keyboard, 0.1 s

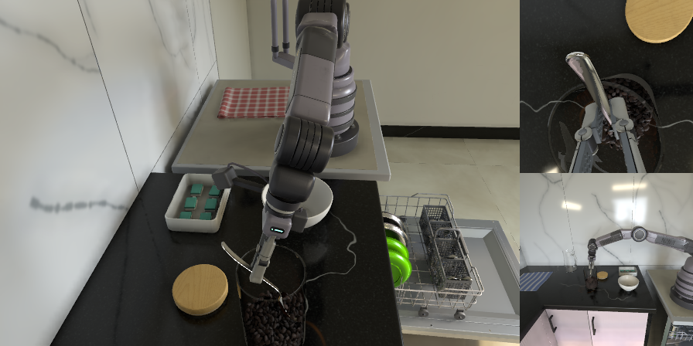R -27 446 364, -33 93 -16, -1 17 99, 8. Camera 1494, -3 60 80, 100 6 0

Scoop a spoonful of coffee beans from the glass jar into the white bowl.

> a4 r8 w2 k1 e2 l3 x8
